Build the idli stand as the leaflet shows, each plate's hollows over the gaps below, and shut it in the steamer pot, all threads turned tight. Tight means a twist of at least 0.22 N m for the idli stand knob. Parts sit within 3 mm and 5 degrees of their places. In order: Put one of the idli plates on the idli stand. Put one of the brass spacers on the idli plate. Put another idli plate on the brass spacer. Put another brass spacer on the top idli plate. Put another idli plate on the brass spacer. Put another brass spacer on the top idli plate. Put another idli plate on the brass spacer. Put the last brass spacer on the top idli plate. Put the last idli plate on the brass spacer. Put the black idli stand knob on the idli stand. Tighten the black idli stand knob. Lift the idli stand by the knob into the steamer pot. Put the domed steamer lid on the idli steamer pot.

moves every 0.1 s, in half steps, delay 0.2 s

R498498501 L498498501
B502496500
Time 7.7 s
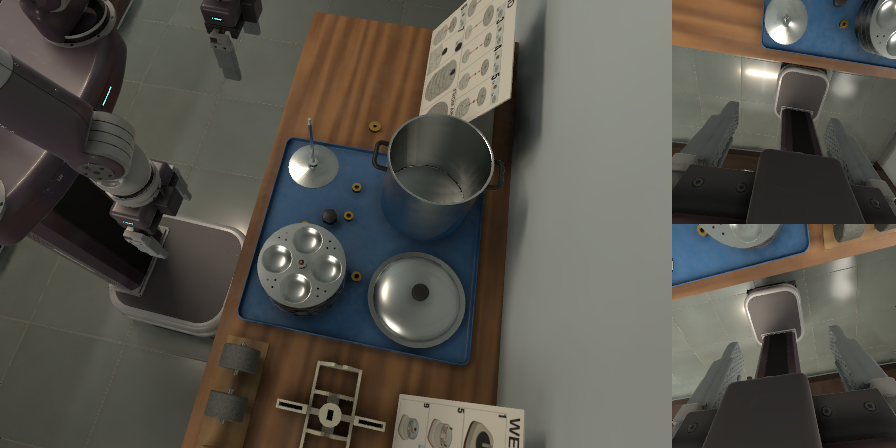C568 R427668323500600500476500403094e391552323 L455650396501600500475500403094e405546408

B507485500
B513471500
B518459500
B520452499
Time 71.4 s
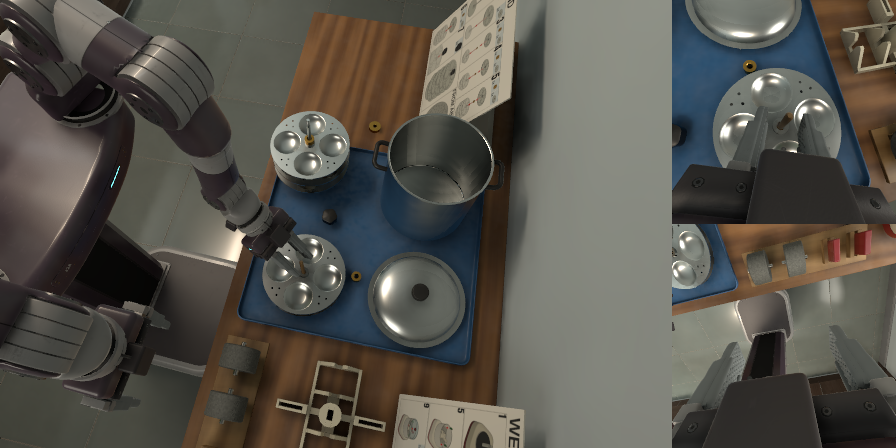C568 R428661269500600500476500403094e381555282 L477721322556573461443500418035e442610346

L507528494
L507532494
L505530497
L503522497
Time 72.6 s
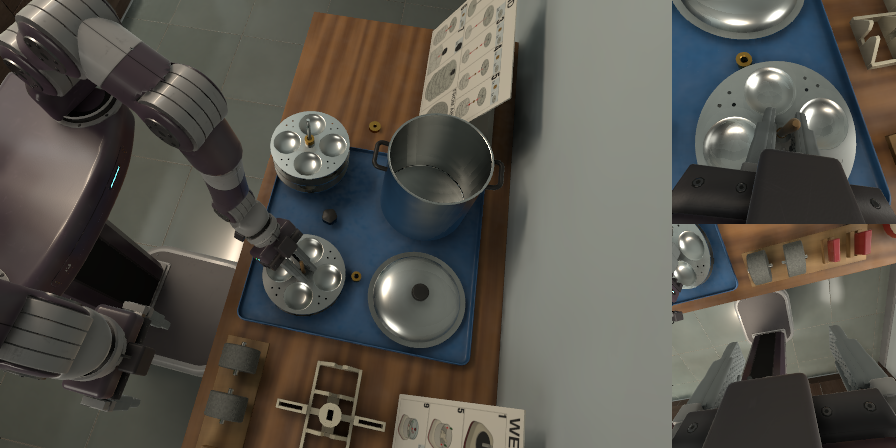C568 R428661269500600500476500403094e381555282 L480731320556573461443500418020e445619344

hold
L500478500
L500452500
L499426502
L499404502
L500394500
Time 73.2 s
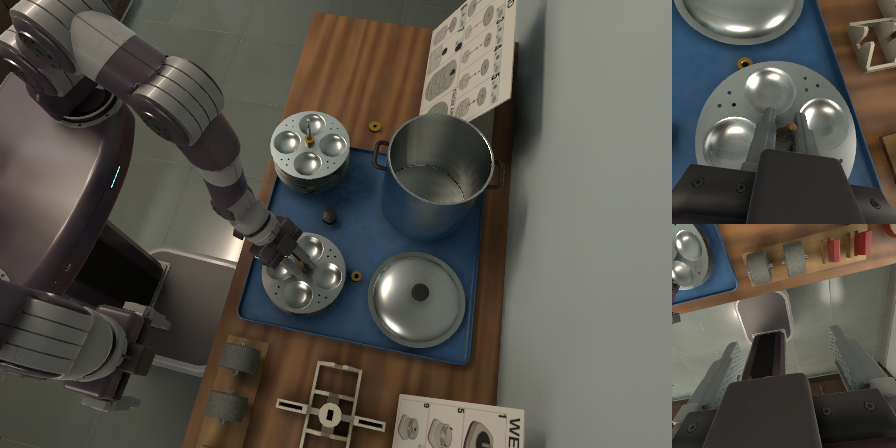C568 R429661269500600500476500403094e381555282 L480724320556573461443500418020e443610345

L501392502
L500392515499496498500
L502400531500490500500
L504416557500480500500
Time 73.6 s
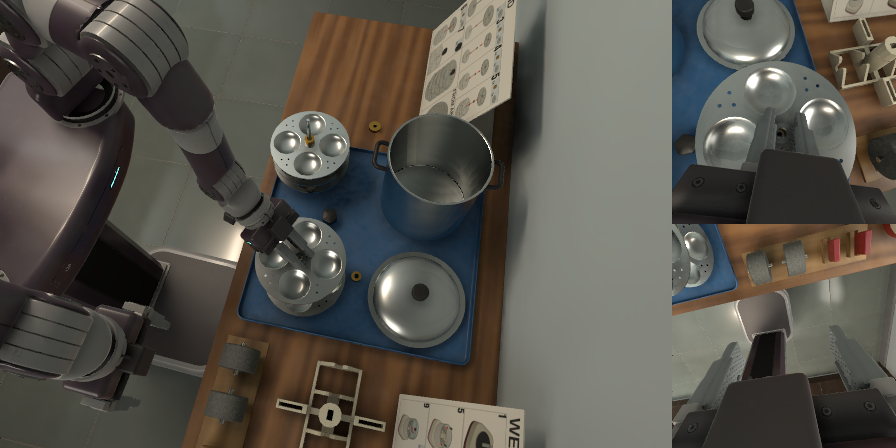C568 R428661269500600500476500403094e381555282 L480704320556573461443500418020e437594348

L503438582500470500500
L505460598502464499500
L505478606502462499500
L503490607501462498500
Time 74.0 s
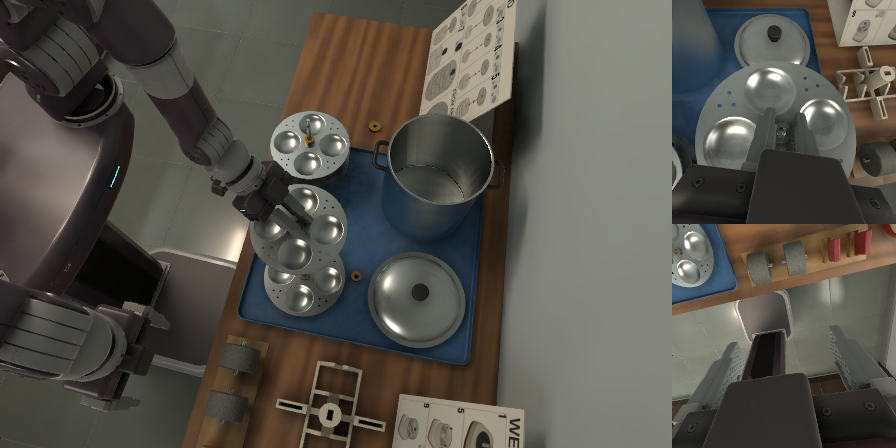C568 R428661269500600500476500403094e381555282 L480686332561573469456499410020e428577358

L503496607501460498500
L503498607500460500500
L503498605500462500500
L503498607502460499500
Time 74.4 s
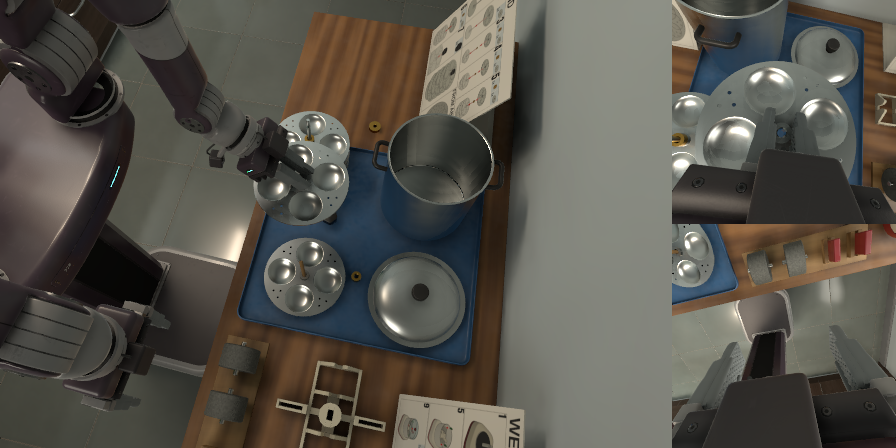C568 R429661269500600500476500403094e381555282 L482683355567573488483500402020e427574367

L501498607502460499500
L500500603502462499500
L500504595502466499500
L499510568502474499500
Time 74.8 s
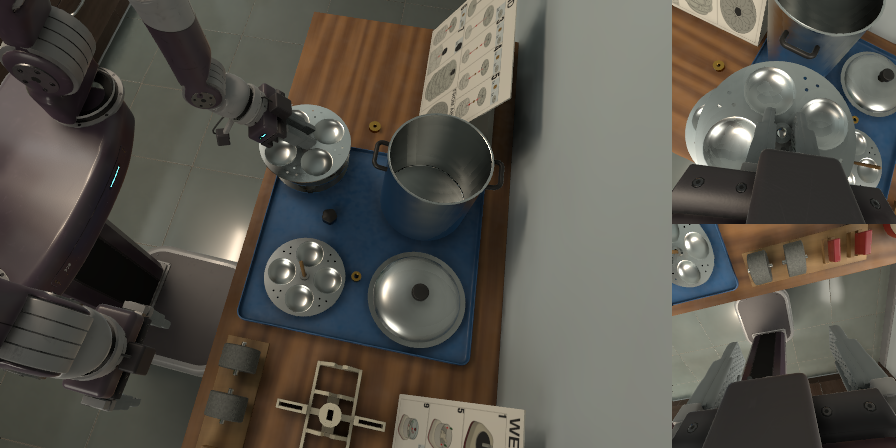C568 R429661269500600500476500403094e381555282 L483683378568573507511499401020e428574375

L498514542502484499500
L497510519
L497502505500498500500
hold
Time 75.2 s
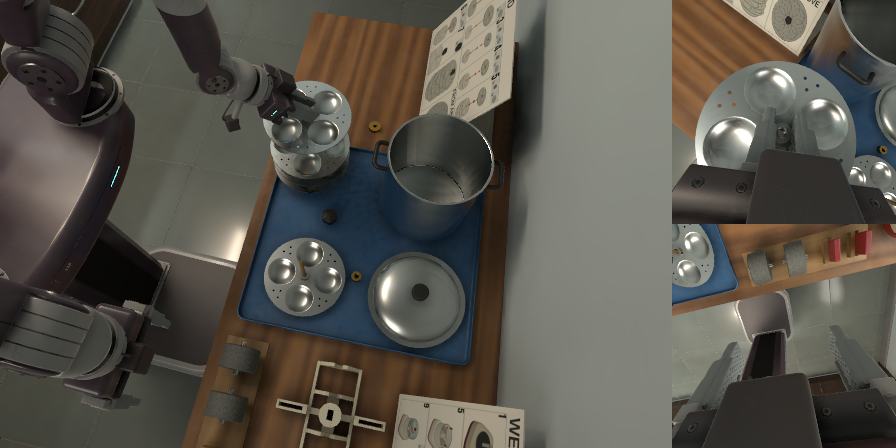C568 R429661269500600500476500403094e381555282 L483686393565573520529500404020e431576381

hold
hold
L498500501
L498502501
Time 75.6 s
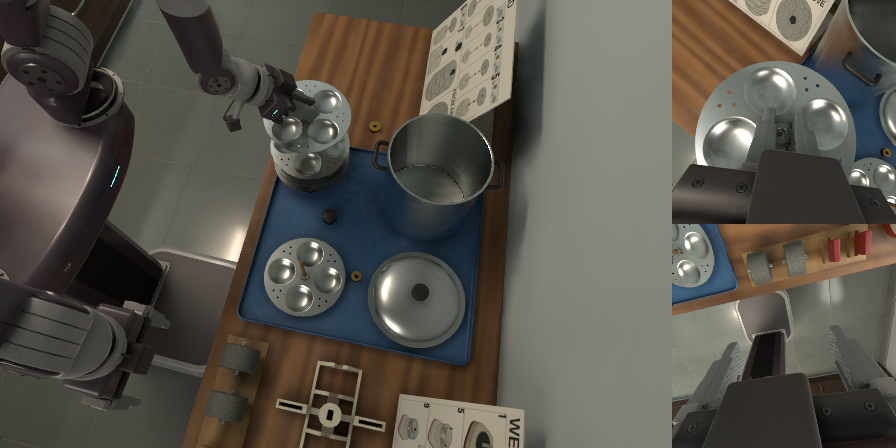C568 R429661269500600500476500403094e381555282 L483686394565573521530500405020e431577381

L498504501
L498508499
L496510499
L496508499
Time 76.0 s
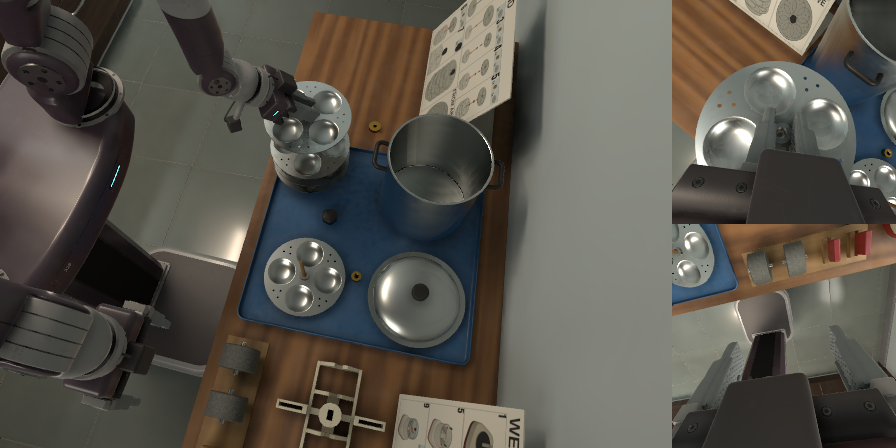C568 R429661269500600500476500403094e381555282 L483688394565573521530500405020e432577381

L498508501
L498508501
L498506501
L498500499
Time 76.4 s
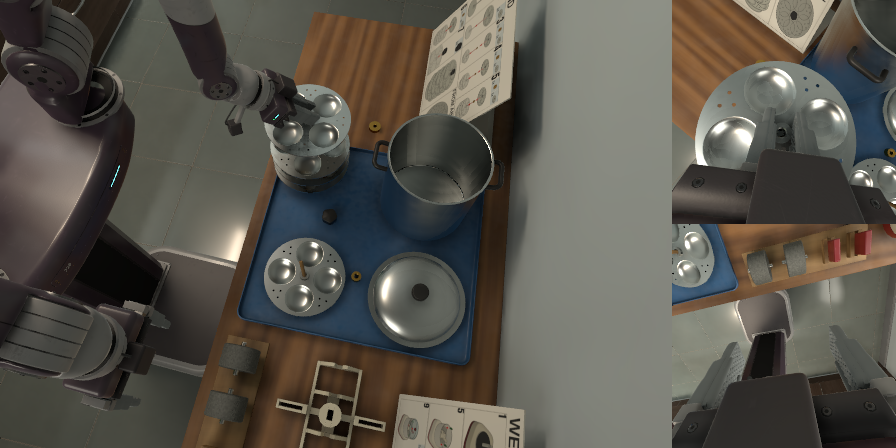C568 R429661269500600500476500403094e381555282 L483690394565573521530500405020e434580381

hold
hold
L498510501
L498526501
L498542501e535540499
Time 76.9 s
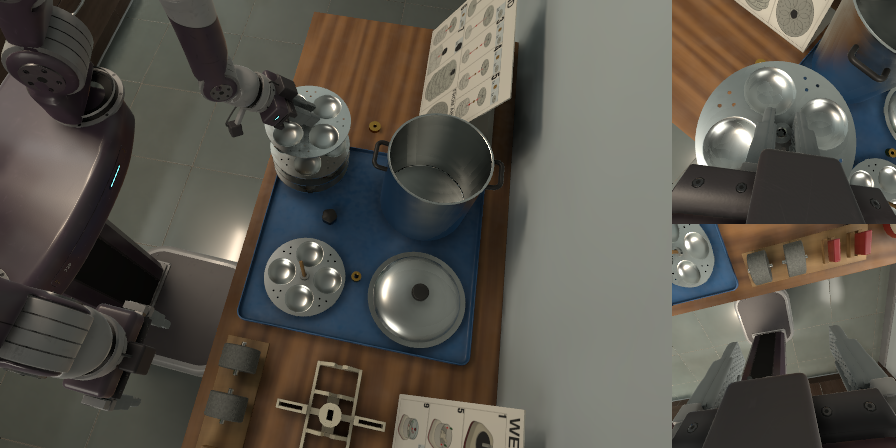C568 R429661269500600500476500403094e381555282 L483691394565573521530500405020e435581381

L496552499e541552500
L496546499
L496532501
L496514501
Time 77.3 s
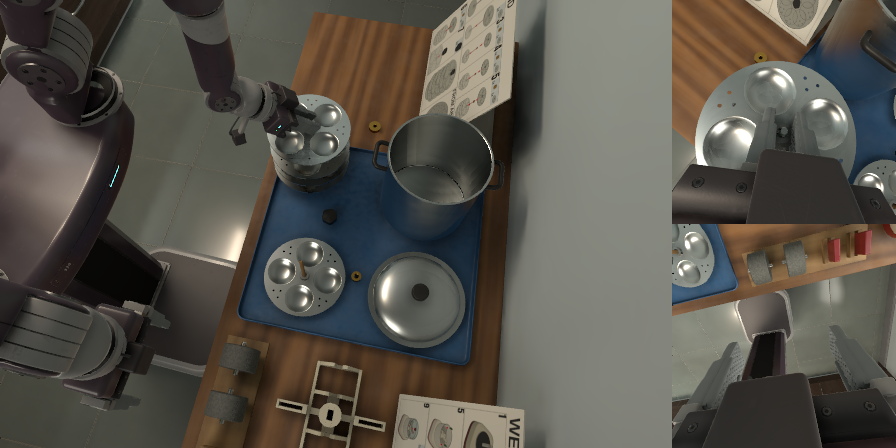C568 R429661269500600500476500403094e381555282 L483700394565573521530500405020e441589381

L496502499500500500514
hold
hold
hold
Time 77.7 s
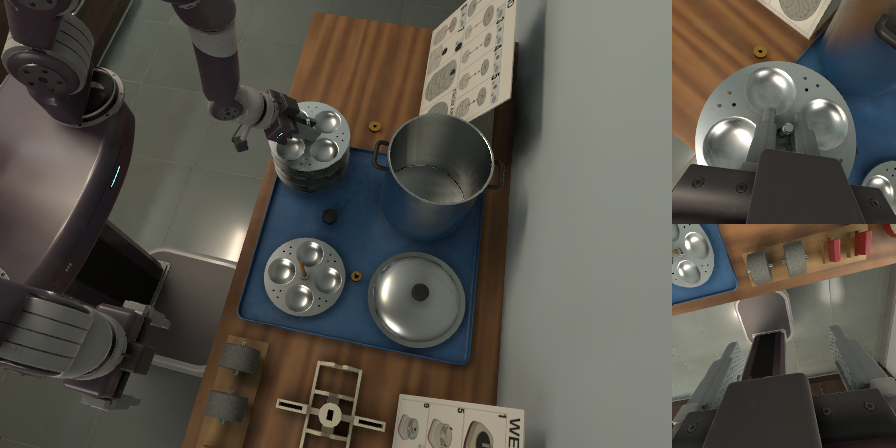C568 R429661269500600500476500403094e381555282 L483705394565573521530500405025e444593382

hold
hold
L482490494
L466482488
L456476481500502500500
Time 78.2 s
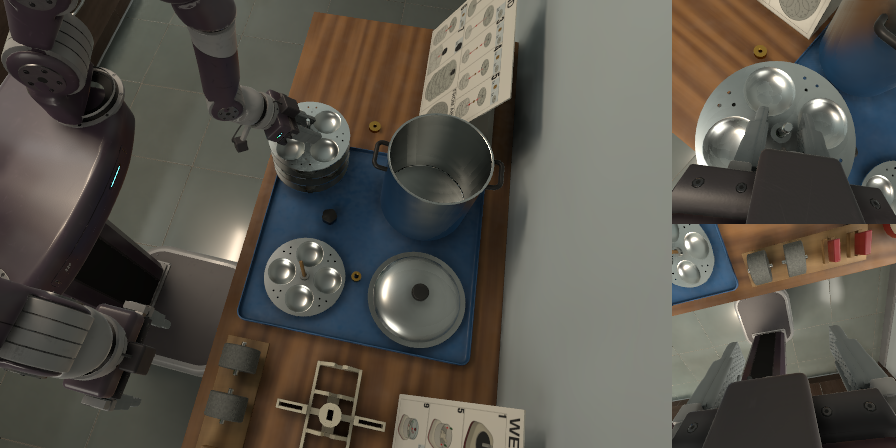C568 R429661269500600500476500403094e381555282 L483705394565573521530500405034e444593382

L457474470500506500496
L482478449500516500500
L508488430500526500500
L528496418500532500500
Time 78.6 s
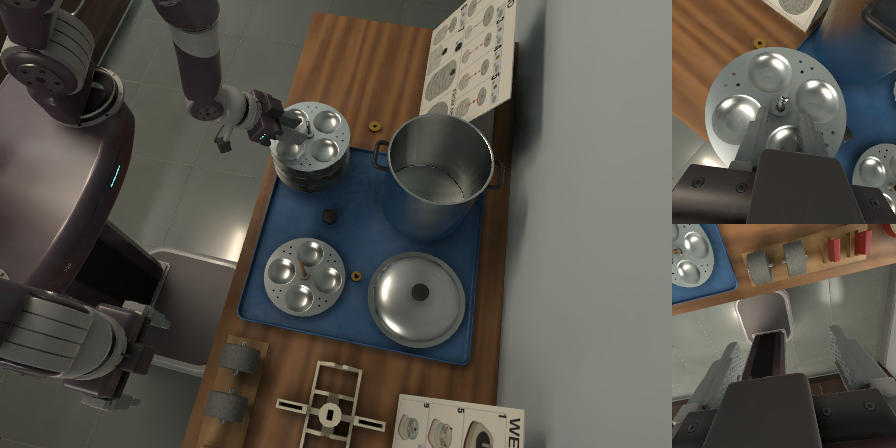C568 R428661269500600500476500403094e381555282 L475700389566573519528500404030e440589378

L539500413500536500500
L542504415500536500500
L540510417498536501500
L540518415498538501500
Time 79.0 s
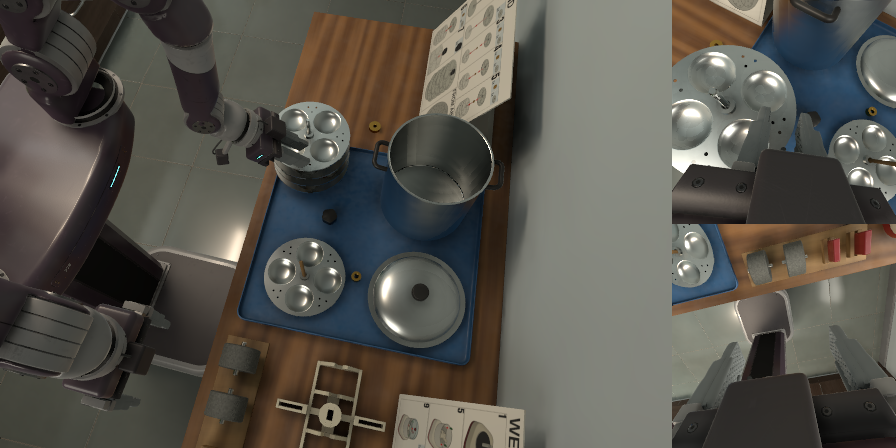C568 R429661269500600500476500403094e381555282 L481699370568573503503501400030e439588368

L540526415498538501500
L540534415498536501500
L538540418499536498500
L538548418499536498500
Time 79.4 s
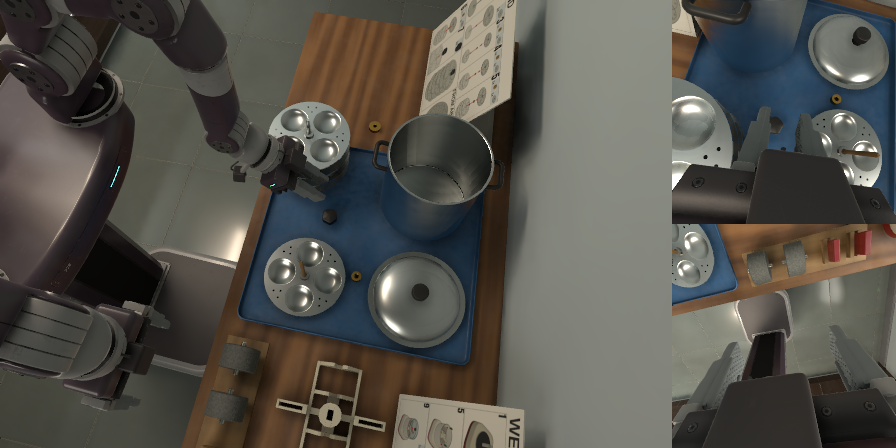C568 R428661269500600500476500403094e381555282 L489703354567573486479500402030e442592364

L536552422498534501500
L532552425498532501500
L530548432498530501500
L523536446498524501500
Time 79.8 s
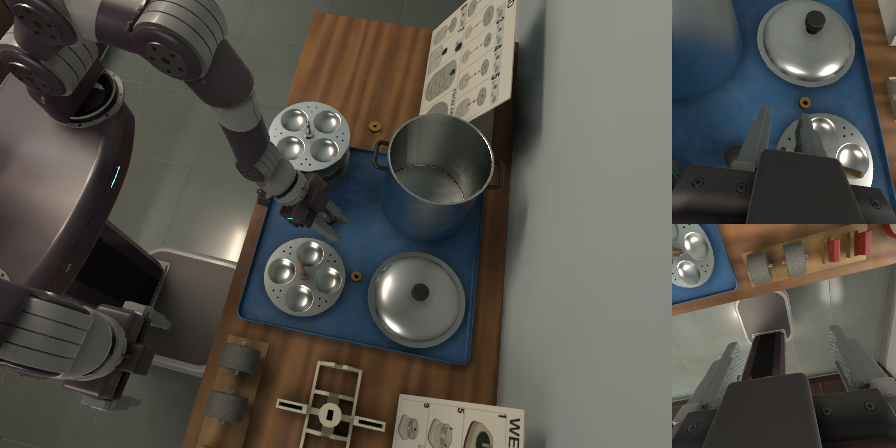C568 R429661269500600500476500403094e381555282 L498714336561573470455500411030e448604358

L514524465499516498500
L506510484499508498500
hold
hold
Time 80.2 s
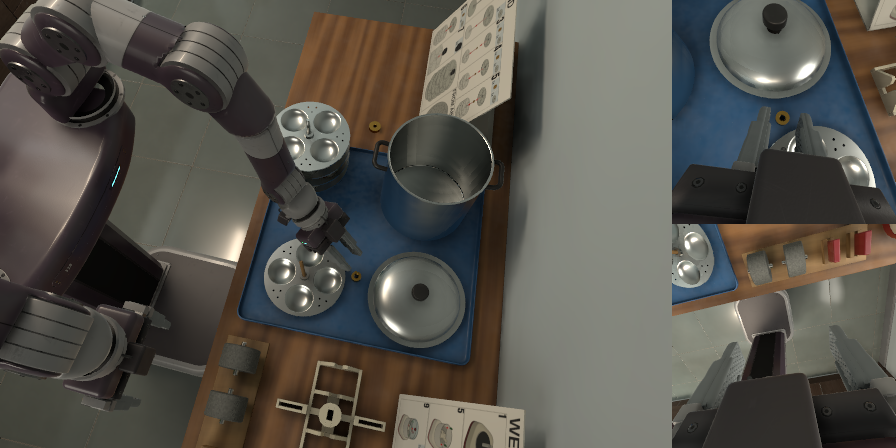C568 R429661269500600500476500403094e381555283 L503722324555573460440500420030e452614355

hold
L503512497
L509526494
L515538488
